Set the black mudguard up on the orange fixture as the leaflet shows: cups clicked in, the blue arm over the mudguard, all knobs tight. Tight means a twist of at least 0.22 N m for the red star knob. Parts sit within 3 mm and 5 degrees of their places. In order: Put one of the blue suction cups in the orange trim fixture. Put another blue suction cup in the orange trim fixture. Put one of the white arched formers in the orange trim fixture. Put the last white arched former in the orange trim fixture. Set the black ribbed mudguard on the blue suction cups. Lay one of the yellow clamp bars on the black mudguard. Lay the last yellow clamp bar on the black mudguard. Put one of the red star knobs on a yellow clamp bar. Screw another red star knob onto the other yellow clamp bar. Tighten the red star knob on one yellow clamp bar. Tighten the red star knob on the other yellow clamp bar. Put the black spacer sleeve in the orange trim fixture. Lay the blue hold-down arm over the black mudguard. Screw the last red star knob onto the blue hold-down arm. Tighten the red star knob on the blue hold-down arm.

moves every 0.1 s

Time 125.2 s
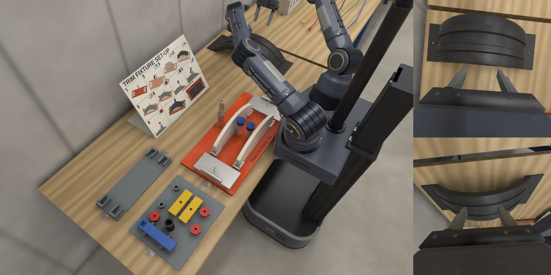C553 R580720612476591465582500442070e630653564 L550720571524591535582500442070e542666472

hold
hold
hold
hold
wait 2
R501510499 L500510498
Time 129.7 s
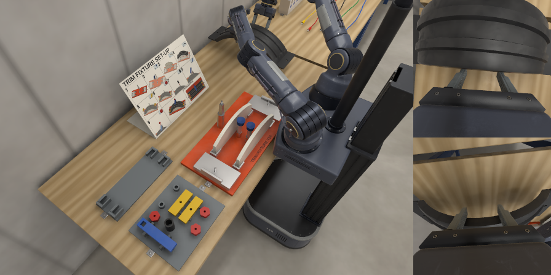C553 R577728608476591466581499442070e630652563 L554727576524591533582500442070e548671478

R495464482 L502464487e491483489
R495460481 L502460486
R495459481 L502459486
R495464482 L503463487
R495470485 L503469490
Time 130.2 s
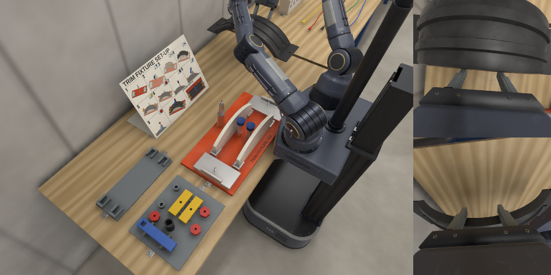C553 R576710601476591466581500442070e633640556 L553709569524591533582500442070e544660471

R496478488 L504478493
R496487492 L504487497
R497494494
R497497495
hold
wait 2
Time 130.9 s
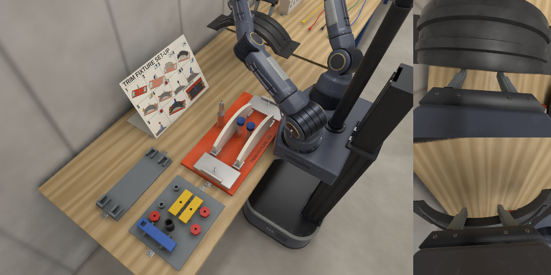C553 R575704599476591466581499442070e633638555 L552704568524591533582500442070e544657469

B499501500
B498502500
B497503500
B496504500
B495505500
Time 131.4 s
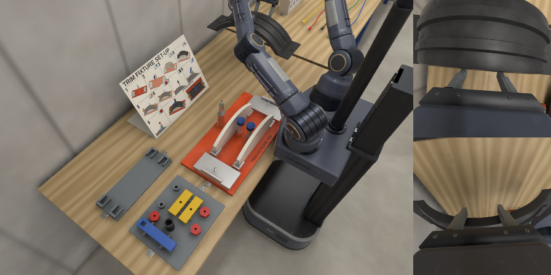C553 R576704597476591466581499442070e634638553 L553704566524591533582500442070e544657468

B494505500
B494506500
B494507500
B493507500
B493507500
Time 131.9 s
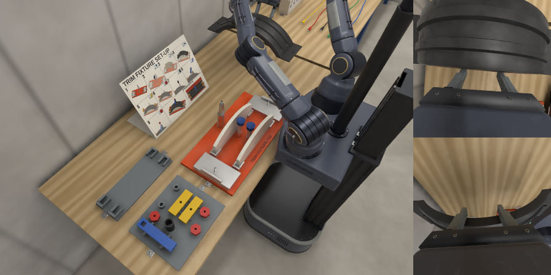C553 R576704592476591466581499442070e634638549 L553704561524591533582500442070e545657463

B492507500
B492508500
B492508500
B493508500
B493507500
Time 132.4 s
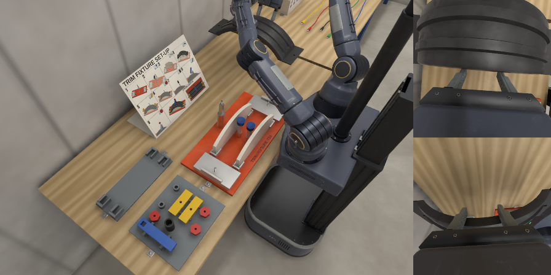C553 R577704587476591466581499442070e635638543 L554704555524591533582500442070e546657458

B493507500
B493507500
B494506500
B494506500
B495505501
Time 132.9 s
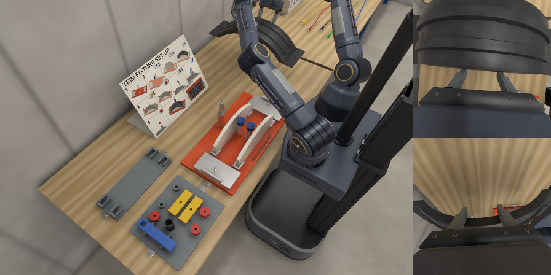C553 R578705582476591466581499442070e636638538 L555704551524591533582500442070e547657453

B495504500
B496503500
B497503500
hold
hold
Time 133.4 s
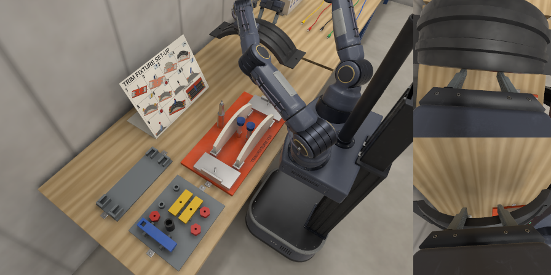C553 R578704580476591466581499442070e636638536 L555704548524591533582500442070e547657450

B500501500
B499501500
B497502500
B496503500
B495505500
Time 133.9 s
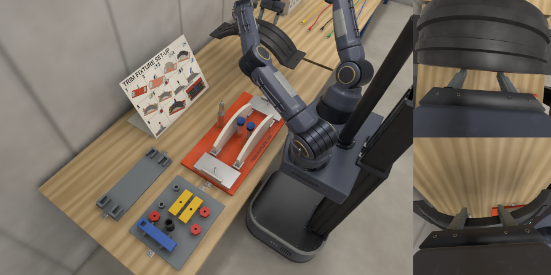C553 R579704578476591466581499442070e637638534 L556704547524591533582500442070e547657449

B495506500
B494506500
B494506500
B493507500
B492508500
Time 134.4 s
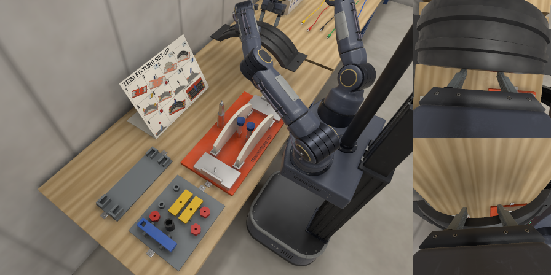C553 R580705574476591466581499442070e637638530 L557704542524591533582500442070e548657445

B492508500
B493507500
B493507500
B493507500
B494506500
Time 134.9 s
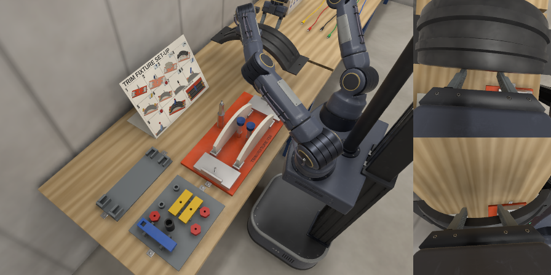C553 R580704568476591466581499442070e638638524 L557704537524591533582500442070e549657439

B495505500
B496504500
B497503500
B498502501
hold
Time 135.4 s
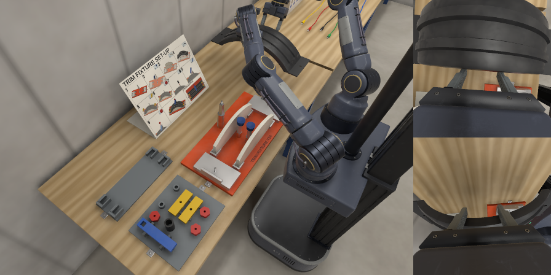C553 R581704566477591466582499442070e639638522 L558704534524591533582500442070e549657436

hold
hold
hold
R497497481500504501500 L500496490501505499500
R497497467500509501500 L495496480501510499500
R496495456500513501500 L491496472502514499500
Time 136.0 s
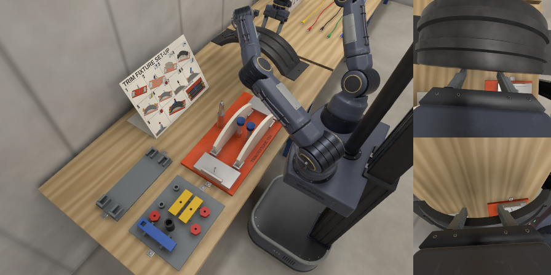C553 R581705559474591469576500435070e642632518 L555704529526591531576500435070e546656433

R496496452499514501500 L489497470501515499500
R496496451499515501500 L489497469501516499500
R496497451499515501500 L490497470501516499500
R495496452499515501500 L491497470501515499500
R495496451499515501500 L491497470501515499500
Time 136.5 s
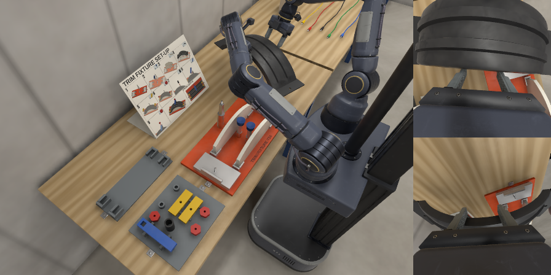C553 R580705535465591477556500417071e652618503 L547704513535591523556500417070e537656423

R494496452499515501500 L492497471501515499500
R494497452499515501500 L492497471500516500500e489504486
R494497453499514501500 L493497472500515500500
R494497454500514500500 L494498473501515499500
R493497453500515500500 L494498472501515499500
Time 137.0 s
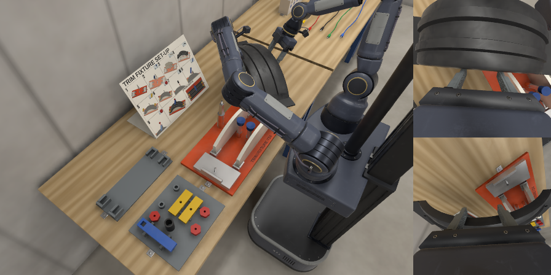C553 R578705512461591487532501405071e661612490 L541704499539591514533500405070e531657415

R492496453499515501500 L494498472500515499500
R492496453499514502500 L495497472500515499500
R492497455499514501500 L496497473501515499500
R491497455500514501500 L496498473501515499500
R490497456500514501500 L496498473500515499500
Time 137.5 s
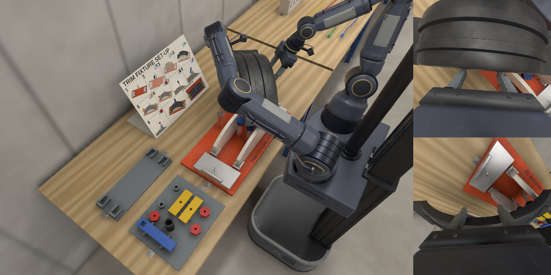C553 R575705488459591498506501400071e666610484 L536704485542591503507500400070e527657407

R489496455499514502500 L496498472500515500500
R490496456499514502500 L497497473500515500500
R489497455499514501500 L498498473500515499500e494503488
R489497455500515501500 L498498472500515499500
R487497456500514502500 L498498472500515499500
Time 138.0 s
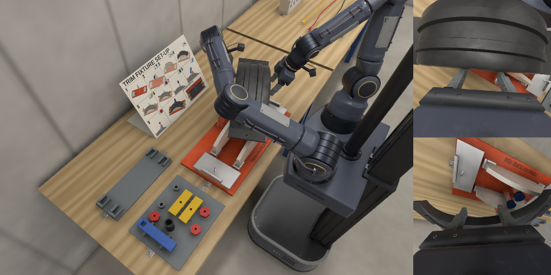C553 R570705465460591509481501402071e658609481 L533704472541591493482500402070e525657400

R487497456499514502500 L499497472500515499500
R487497457499514501500 L499498472500515499500
R487497456499514501500 L499498472499516499500e500494485
R487498457500514502500 L500498471499515499500e502488486
R487498458500514502500 L501498472499515500500e504485486
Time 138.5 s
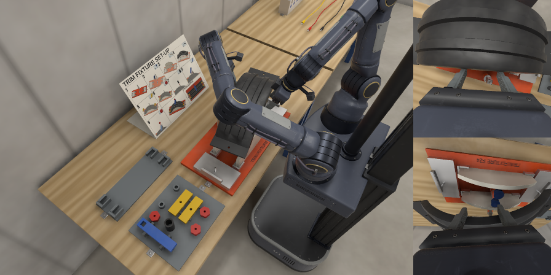C553 R565704442463591519456501410070e641607470 L530704458538591482457500410070e524653393

R487499464500514502500 L502499477500516500500e505486491
R488501472500513502500 L503502483499515499500e503493496
R491507478500509501500 L503508484499510499500
R493514483500504501500 L502514483
R495520489 L502521486499502500500
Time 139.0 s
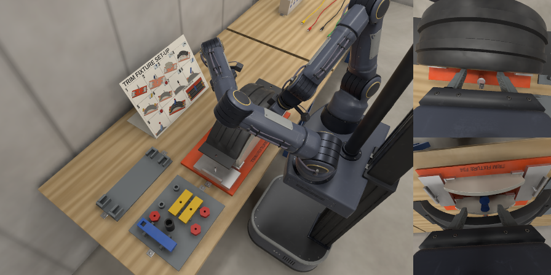C553 R561709428467591524442501418070e629610457 L529709450534591477443500418070e524650388

R497525496 L503526492
R498526500 L504527496499501499500
R498525502 L504526497
R498518502 L504520498
R498512503 L505513498
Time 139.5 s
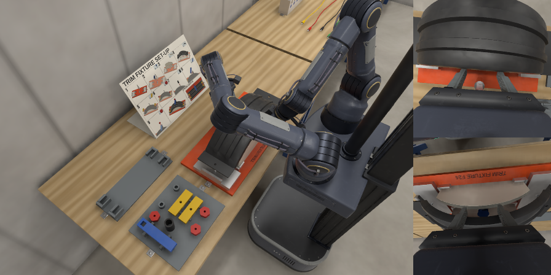C553 R561722427466591524442500418070e622613450 L529722449534591476443500418070e522655387

R498505502 L504505498
L505501498
hold
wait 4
R499501503 L505503499
R500506504 L507507499499501500500
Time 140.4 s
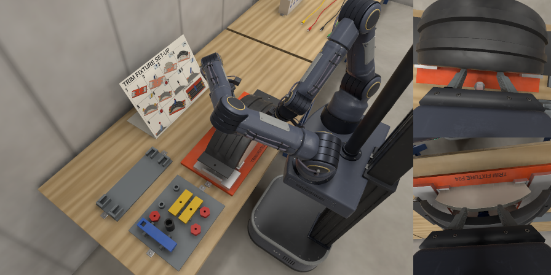C553 R561724427467591524442500419070e620614449 L529723449534591477443500418070e521656387

R500508503501500501500 L506509499
R499507503 L506508498
R498507503 L505508498
R498506503 L504508498
R497505503 L504507498
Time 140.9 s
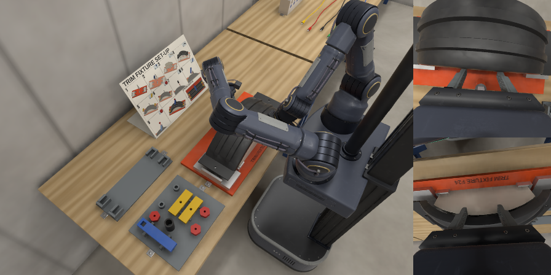C553 R562729427467591524442500419070e618615446 L530728449534591477442500418070e521658387

R498504503 L505505498
R498501502
hold
L504499498
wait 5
R499498501 L503499498
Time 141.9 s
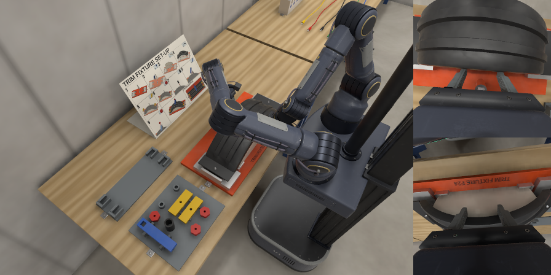C553 R562731427467591524442500419070e617616445 L530730449534591477442501418070e520659388

R500499501 L502500499
R501499500 L501500500
R502499499 L500500501
R503499499 L500499501
R503500499 L500499501
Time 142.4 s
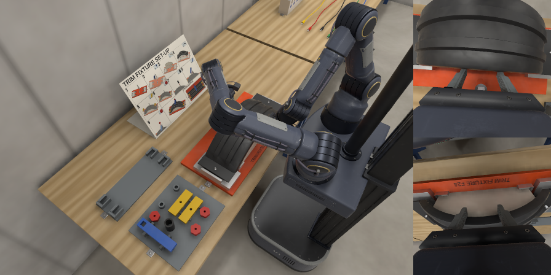C553 R562731427466591525442500419070e617616444 L529731450534591476442500419070e520660389

L500499501
R502499500 L500500501
R502499500 L500499501
R503499499 L500499501
R503499499 L500499501
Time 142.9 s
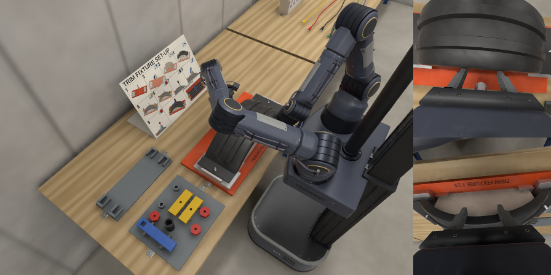C553 R563732426466591525442500419070e618616443 L528731450534591476442500419070e520660389

R503499499 L501500501
L501499501
R503500499 L500499501
R503500499 L500500502
R503500499 L500500502
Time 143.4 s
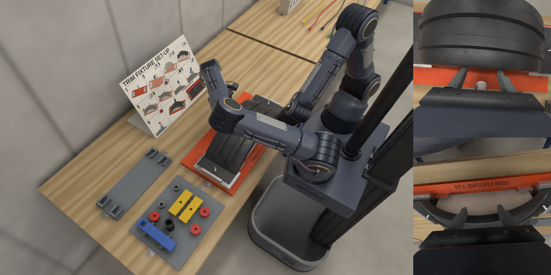C553 R563732426466591525442500419070e618616443 L528732451534591476442500419070e520661390

R504499499 L499499502
R504498498 L499499502
R504498498 L498498502
R504500498 L497499502
R503500499
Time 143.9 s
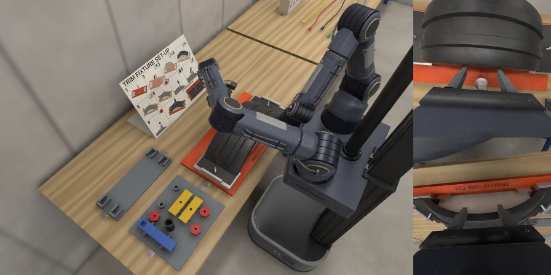C553 R565732425466591525442500419070e618616442 L526732452534591475442500419070e520661391

L500500501
hold
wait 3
R502500501 L502499501
R503500502 L503499502
hold
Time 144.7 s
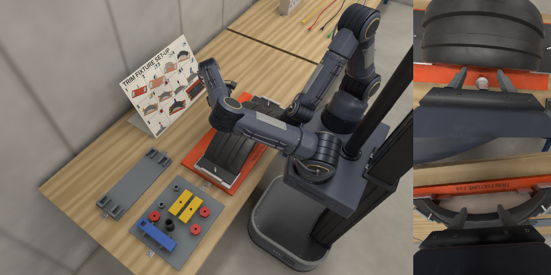C553 R565732425466591525442500419070e619616442 L526732453534591475442500419070e520662392

hold
R501499500
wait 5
R503486499 L501484500e501497499
R506472499500500500480 L501469500
R510463505499499500500 L502456500
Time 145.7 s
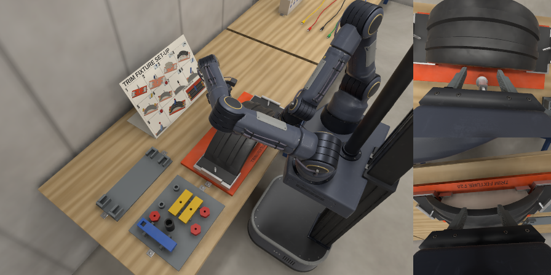C553 R566727425466591525442500419070e622613446 L526726453534591476442500419070e521660391

R513465514500496499500 L502452499
R515475523502485497500 L500452496
R517488529504475495500 L497459489499499500471
R519494537504470494500 L492474477499491503500
R521495543504469494500 L487490464499482506500
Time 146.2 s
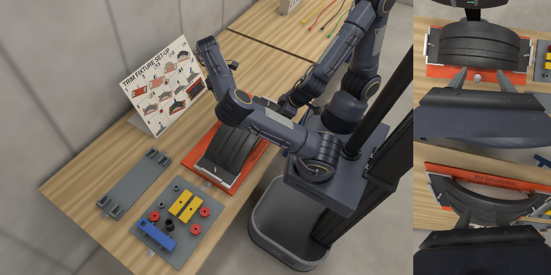C553 R574716438465592517470506405050e637608465 L524705448534591477446499416063e525648386

R523496546504469493500 L483501451499476507500e507483446
R524496546504469493500 L480505443499474507500e512484441
R522496544504471494500 L480507443499475507500
R521497542504472494500 L480508445498476507500
R521497541504472494500 L480509446498477507500
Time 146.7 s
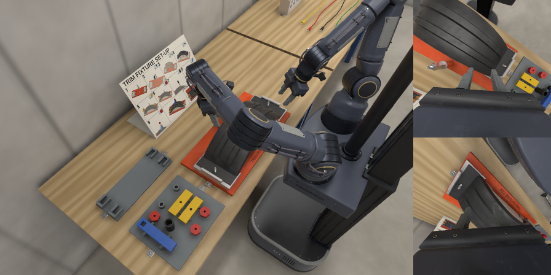C553 R585714461469595505524513404050e659609482 L514707420529595489488492401041e533639358

R520498542504471494500 L480511445498476508500
R519498542504471494500 L481513445499476508500
R520499546504470494500 L479516442499475508500
R520501549505468494500 L478518440498474508500e523492475
R519503551505468494500 L479520440498475508500
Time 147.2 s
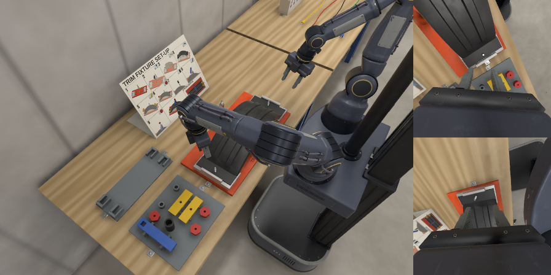C553 R595713485479598497571513431050e671610482 L502715390518598498535492407041e547631342

R518504552505468494500 L479521440498475508500
R518504553505468493500 L479522440499474508500
R518505553505468493500 L480522444499474509500
R517505552505468493500 L482523450498475509500
R516505549505470494500 L485524461498481507500
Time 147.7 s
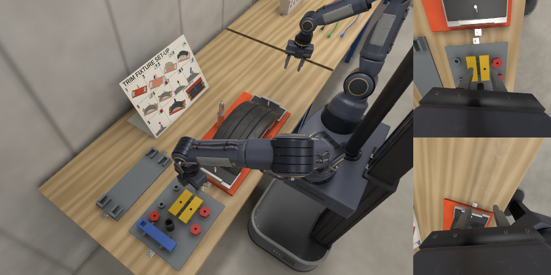C553 R604716513493600496598506482050e665611487 L491728360504600501574498433041e553631334

R513504543504474495500 L489527472499489504500
R511503533503480496500 L494525482
R507502521502487497500 L497518491
R505501511502493499500 L500510496500499500500e496508495
R502500504501497500500 Le499504497
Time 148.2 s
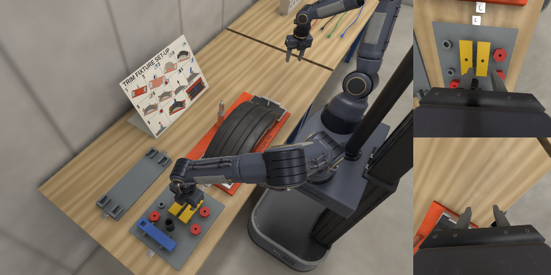C553 R609717528500600500599500514050e661613492 L487739351500600500581500441041e550637331

hold
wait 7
R501500500
hold
hold
hold
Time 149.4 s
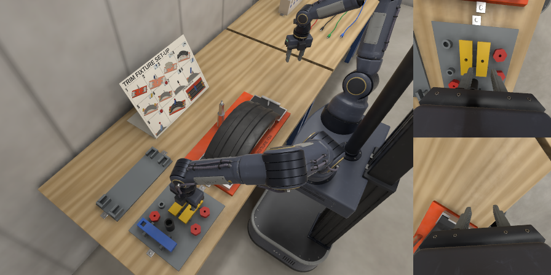C553 R609718528500600500599500515050e661613492 L487739351500600500581500441041e550637330

L501513500
L501527500
L501531500
L501524499
L502517499
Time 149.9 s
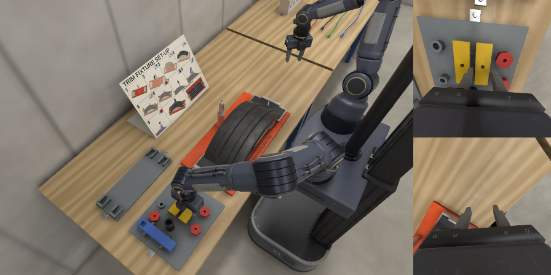C553 R608718528500600500599500515050e661613492 L487751351501600500581500441041e545643329

L502511500500500501500
L501505500
hold
hold
L501499500500500500460
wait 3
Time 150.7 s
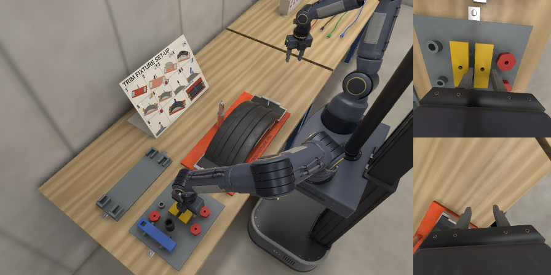C553 R609718528500600500599500515050e661613492 L487753351500600500581500441036e544645329

hold
hold
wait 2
L501488500
L501476501
L502468502
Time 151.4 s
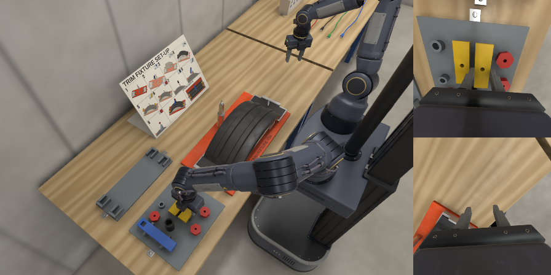C553 R608717528500600500599500515050e661613492 L487749351500600500581500441035e546642329

L504467503
L507468508500499500500e514483505
L512472516500496500500e513482507
L519476528500490500500e513479513
L526478540500485500500e513477518
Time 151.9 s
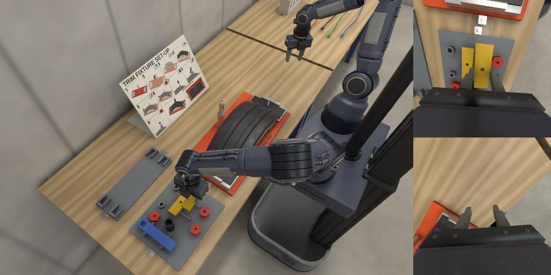C553 R608717528500600500599500515050e661613492 L492734358499600500585500447035e553632334

R501500500 L532479548500483500500
L534479551500483500500
L535479551500483499500
L535479553501482499500
L534480551501483500500
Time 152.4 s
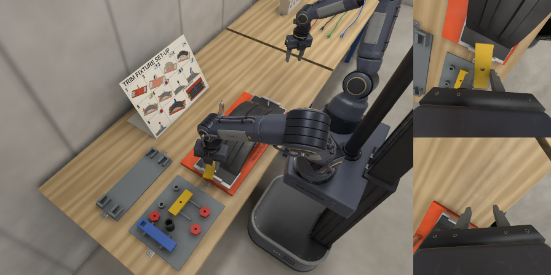C553 R608718528500600500599500515050e661613492 L509723385499600500597500477035e561620345

L534481551501483500500
L535481553500482499500
L535483553500482499500
L536486553501482500500e489502513
L537488553501482500500
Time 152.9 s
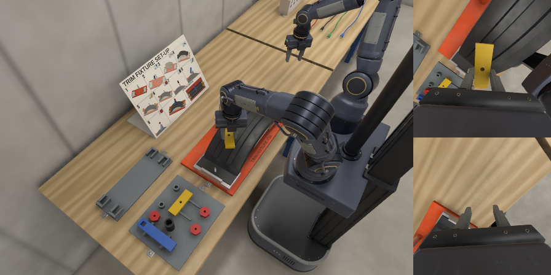C553 R608718528500600500599500515050e661613492 L527714412499600499600501508035e561618352

L538491553501482499500
L538494553501483499500
L539497554501482500500
L539499553500481500500
L539501552500481500500
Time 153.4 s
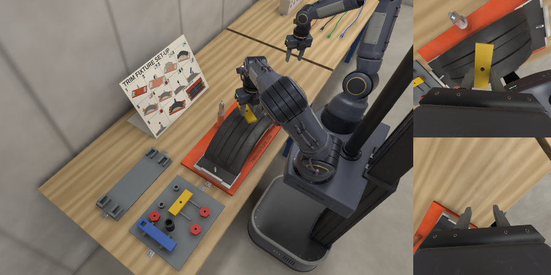C553 R609718528500600500599500515050e661613492 L547712440500600499592501540035e550621369

L539503552501480500500e487510552
L540506551501481500500e492511554
L540510551501482500500e498512557
L540516548501483500500
L539521545501484500500
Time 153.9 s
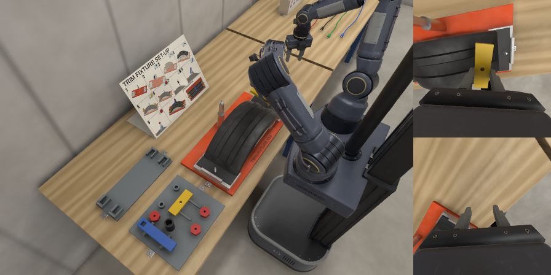C553 R609718528500600500599500515050e661613492 L568716467500600499574501568035e548626399

L536526539501485500500
L531530531501486500500
L521531518502490500500
L512530507e501514521
L506523500501499499500
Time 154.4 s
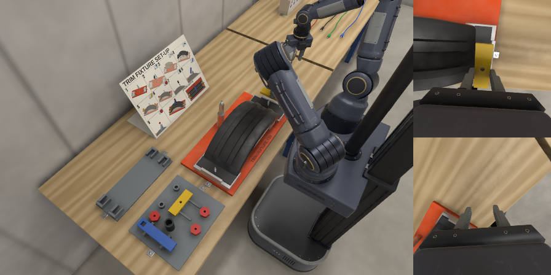C553 R609718528500600500599500515050e661613492 L582732482499600500559501581035e553634420

L502514498
L501506498500499500500
hold
hold
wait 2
L499499498
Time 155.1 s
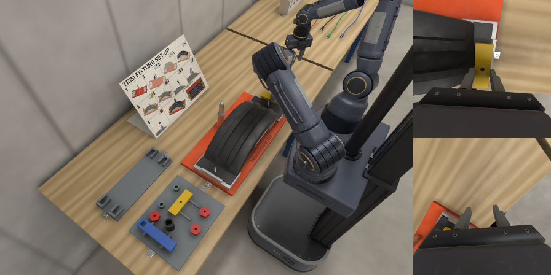C553 R609718528500600500599500515050e661612492 L583736481500600500558500581035e553636422

L499499497
L499499497
hold
hold
hold
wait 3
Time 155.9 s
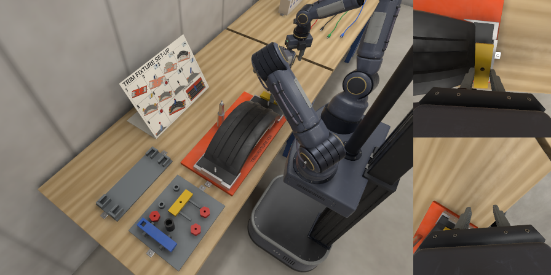C553 R609718528500600500599500515050e661612492 L582736481500600500558500581035e553635422

L496505502
L492510505
L493511504
L497508502
L500506499
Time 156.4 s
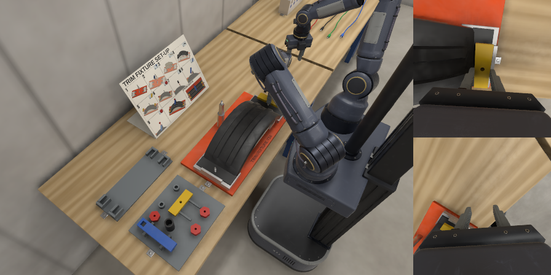C553 R609718528500600500599500515050e661612492 L580741483500600499558501581035e552638424

L500504499
hold
L500500499
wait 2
L500504498
L500509499
